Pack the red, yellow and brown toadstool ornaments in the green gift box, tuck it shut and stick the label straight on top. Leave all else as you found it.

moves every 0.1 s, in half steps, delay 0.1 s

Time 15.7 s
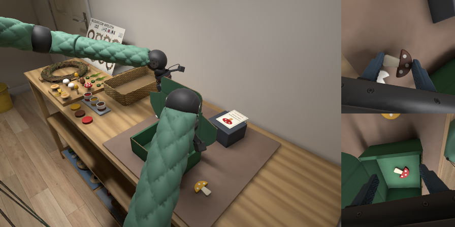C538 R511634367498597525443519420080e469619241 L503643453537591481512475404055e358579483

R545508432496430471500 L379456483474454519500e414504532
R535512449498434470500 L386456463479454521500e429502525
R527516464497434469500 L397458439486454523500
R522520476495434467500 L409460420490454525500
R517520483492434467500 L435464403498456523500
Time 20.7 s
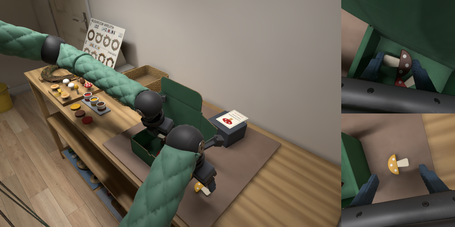C538 R525645352527593524565500424080e448626234 L496656408520593531584500445055e383585462

L499530498502500499511
L499516498
hold
hold
L496496501
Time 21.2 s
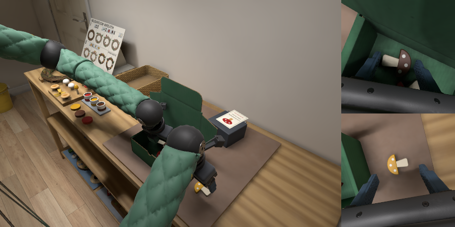C538 R526646351527593524565500424080e448626234 L497661407520593532584500445066e382588460

hold
hold
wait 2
L499498498
hold
hold
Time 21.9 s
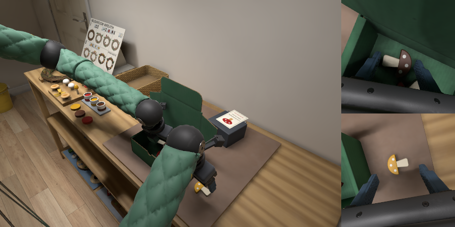C538 R526646352527593524565500424080e448626234 L497661407521593532584500445066e382588460

hold
R501514504 L497472500e510484502
R505534509 L497444500e512474508
R508542512 L497422500e513468512
R508544512 L499412498e513466515
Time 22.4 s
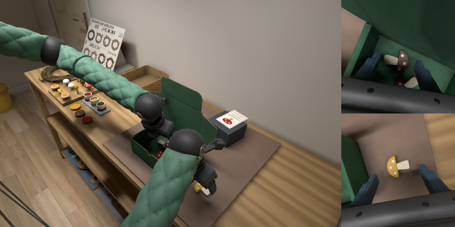C538 R527652353527593524565500424080e447627235 L497651407521593531584500445066e383583463

R508538512 L500420500e513470509
R507528508 L497442500e511478504
R505524506 L497466500
R502522506 L496488498
R501512504
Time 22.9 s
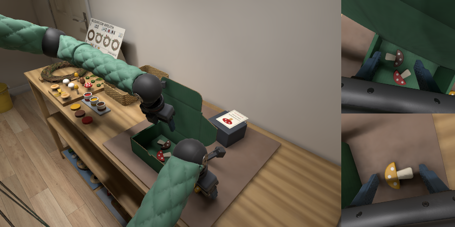C538 R529661356527593524565500424080e446629238 L497638407521593531584500445066e384578465

R500500500
hold
R497496500500500500460
R497496500500500500460
R497496500500500500460
R497496500500500500460
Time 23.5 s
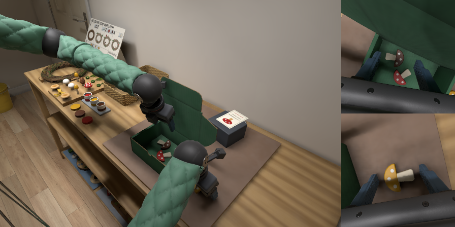C538 R530662356527593524565500424066e446629238 L497638407521593531584500445066e384578465

R497496500500500500460
R499496498500500500490
R499496498500500500490
R497496500499500498490
hold
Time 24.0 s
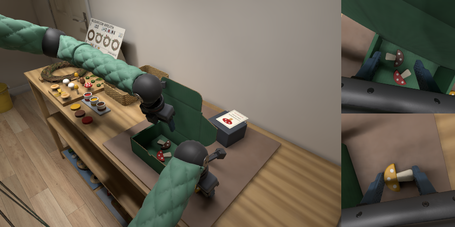C538 R530662356527593524565501424055e446629238 L497638407521593531584500445066e384578465

hold
hold
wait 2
R498474501 L495478497497510505500
R498448504501502502500 L489458491492520515500
R499424520501504502500 L483432486487530525500
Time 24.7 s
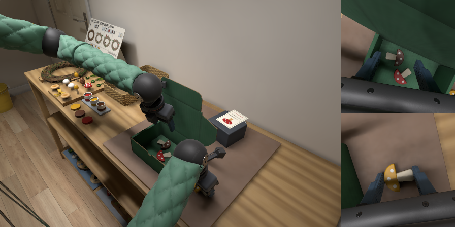C538 R530660356527593523565500424055e447629238 L496637407520593530582501442066e384577466

R494408539501506504500 L475410480478542532500e519448516
R474412559500506506500 L471394485472548535500
R451424572501508504500 L471386491469554535474
R433446579501508502500 L474382501465560527500
R426472580500508500500 L478384511465562517500
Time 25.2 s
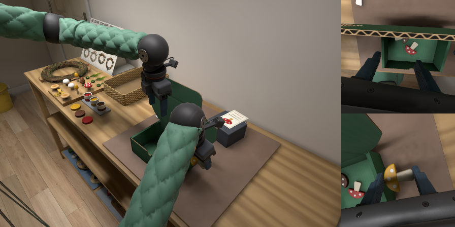C538 R525639368525594523561503420055e456631251 L491613403499600506551506414065e387564471

R437510583499508496500 L487396522469564503500
R457544579501508492504 L498414531474564491500
R480570557502506493500 L509434537480566480500e480478523
R496578530502504496500 L516454537487564469500e474488522
R502568509 L520476533493562464500e472500519
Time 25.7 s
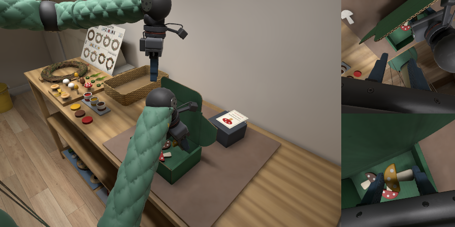C538 R513648390531593520554500416055e451639268 L490587412498598482485482403040e381554480

R499554498 L521490530499558462500
R497542497 L521502524503554461500
R499528498500500500511 L520510517504548462500
R499514498 L515514508503538473500
R499504498 L508514503503526482500
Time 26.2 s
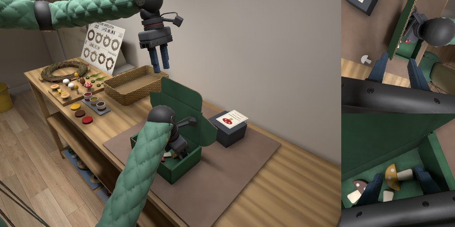C538 R513660391531593520554500416066e448640267 L496586418519596477438494422040e374557483

L504508499
L499500498500502497500
R497496500
L496496498500500500500
hold
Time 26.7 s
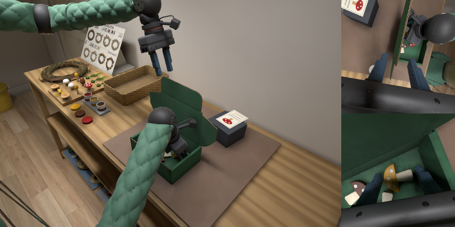C538 R513661391531593520554500416066e448640266 L498589418524594476429500430040e372560484

hold
R497474500
R497448500
R499424498500498500500
R499408498501494502500
R500390494504482507500
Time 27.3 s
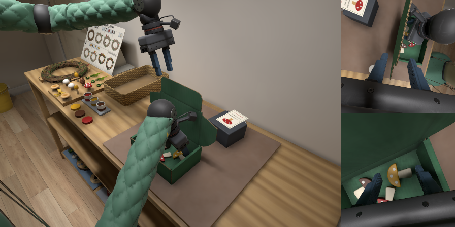C538 R513649391531593521555501416066e453639268 L498589418524594476429500430040e372560484

R502388490506468513500
R507392481513454515500
R511402470519442518500e549466474
R517416462524436519500e541466465
R523428456527434516474e537466460
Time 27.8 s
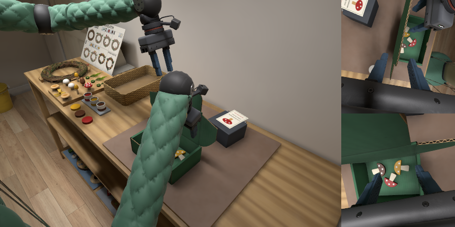C538 R515621385507592540582517445066e466630262 L498589418524594476429500430040e372560484

R528442452529434509500e531468463
R532448454530432504500e532468470
R538460459527434498500e538468483
R548468464528434492500e556446473
R556482473525434486500e570432471
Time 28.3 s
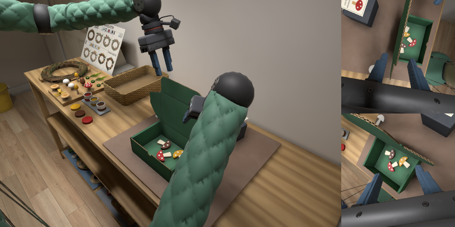C538 R525608373472579555596527511066e475620251 L498589418524594476429500430040e372560484

R561496485524436482500e567444498
R557514501523440480500e556468531
R546524516518448482500e556466531
R525524520515462487500e550460515
R510520515513474491500e529476512
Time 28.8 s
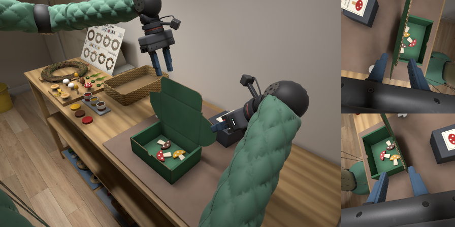C538 R539610372455574550579507561040e487610252 L498589418524594476429500430040e372560484

R498510507
hold
R496496498499500498500
hold
R497500503500500500490 L497500500500500500490
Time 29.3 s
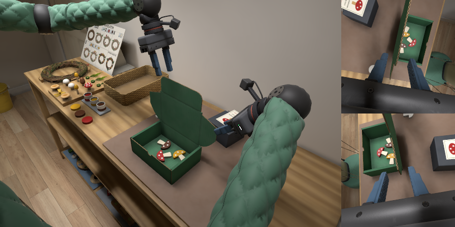C538 R541613374452573549571500570040e491606252 L498588418524594476429500430040e372560484

R489510509 L500512497
R483518514 L505526493
R479526518 L505536490
R476528521 L504538489
R477528520 L505534490
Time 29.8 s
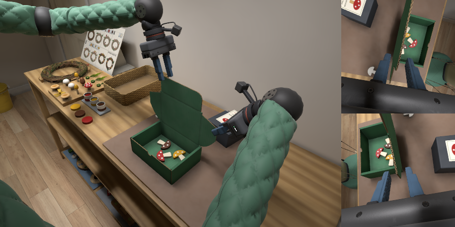C538 R538619378452573549571500570030e489609254 L499595417524594476429500430030e372564482

R480522517500500500470 L505528493500500500470
R488510508 L500516497
R494502502
L496500498
hold
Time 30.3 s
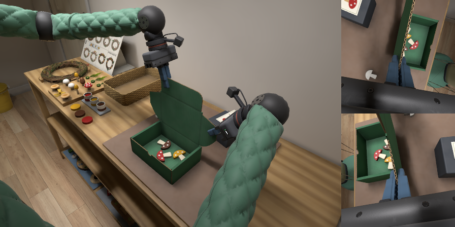C538 R535623381452573549571500570002e488611255 L501601416523594476429500430002e373566480

hold
L496500498502500499500
L495500497508500491500
L492502494517500483500
L488504492526500472500e484496512
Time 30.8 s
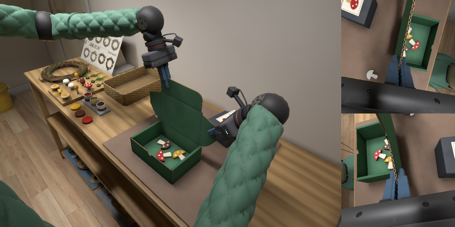C538 R535623381451573548571500571002e488611255 L500601415526594479429504430002e372566481

L485506489537500463500
L484508487546500455500
L485510489547502454500
L488514489549502453500
L489516491547502454500
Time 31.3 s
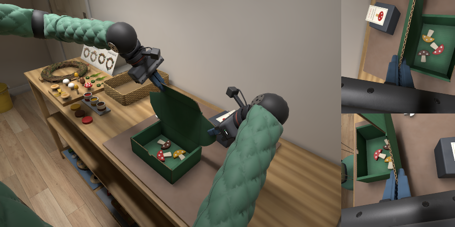C538 R535623381452573549571499571002e488611255 L497602413559580511440553440002e366566485

L489518491547500454500
L491518492547500454500e491546481
L493518492547500457500e496542480
L495520494547500457500e499544477
L496520495546500455500e500542476
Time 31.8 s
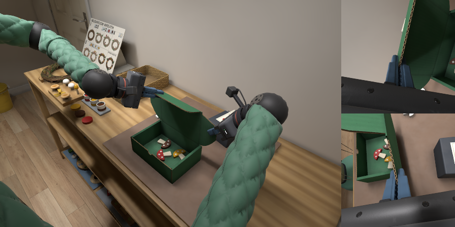C538 R535623381453573549571499570002e487611255 L495605411587533538475594475002e362577481

L497520497547500454500e508536475
L499518498546500458500e513528475
L500516500540500463500e517520477
L499512498529500472500e520514480
L499508498518500484518e517508486
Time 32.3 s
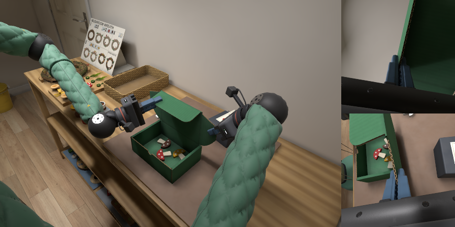C538 R535623381453573549571500570002e488611255 L495610410589475539519597518002e363586475

L499504498509500492500
L499502498
hold
R496498498 L494498500
L483496493492500507500
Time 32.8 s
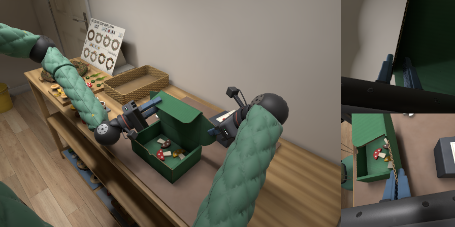C538 R535623381452573549571499570002e487611255 L495612410586465537526593526021e364587474

L471494488482500516500
L457488481471500528500e472498516
L446478478462502538519e466490524
L442468484454504542500e459480532
L443464502450508543500e453464543
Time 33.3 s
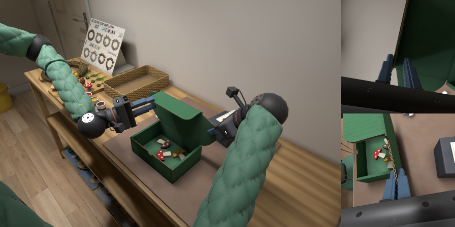C538 R535623381452573549571499570002e487611255 L487610407591492541506600506020e358587478

L452466531449510542500e442442558
L462474560447510540500e433426563
L471482573445510540500e429418561
L479494571445508537500e439418552
L490504564442508534500
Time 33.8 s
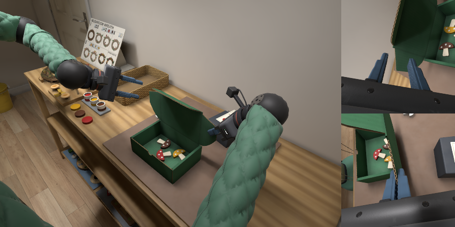C538 R535623381452573549571500570002e487611255 L475603419584550521462582457040e337566496

L499510557442508531500
L503514550444508527500
L509518537451510523500
L512522532455510521500
L515524527456510522500e514486501
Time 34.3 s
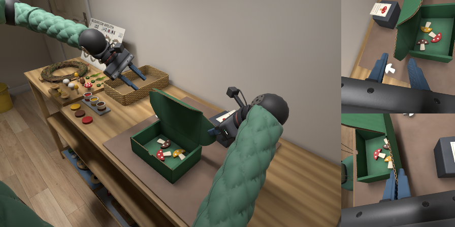C538 R535623381452573549571500570002e487611255 L476607432567572483441540430040e330552503

L518526521457512524500e518542484
L518526511461514523500e522574473
L511522501472510516500
L506514495482506513500
hold
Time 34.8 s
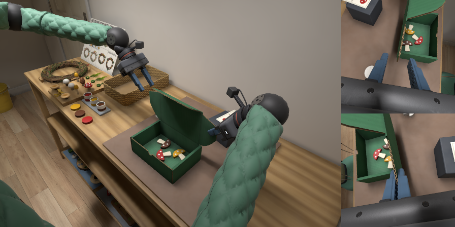C538 R535623381452573549571500570002e487611255 L481614436550573453429503429040e334562499

hold
L497498500500500500500
L497498500
hold
hold
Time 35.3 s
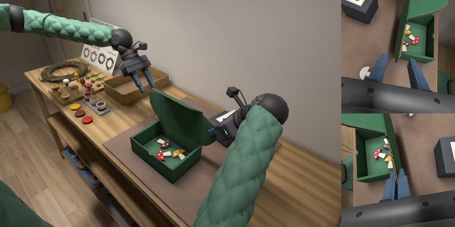C538 R535623381452573549571500570002e487611255 L481615435548573451429500430040e334562498

R498498501500498500500 L503508495500500500490
R501498504500496500500 L509518487500498500500
L514524483
L514526483
L514524483
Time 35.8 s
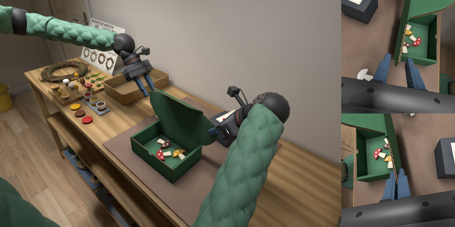C538 R535623382451573548570500571002e488611256 L484620432548573451429499429030e338566496

L509518487502498499470
L503508492
L499500496
L499498498
hold
hold
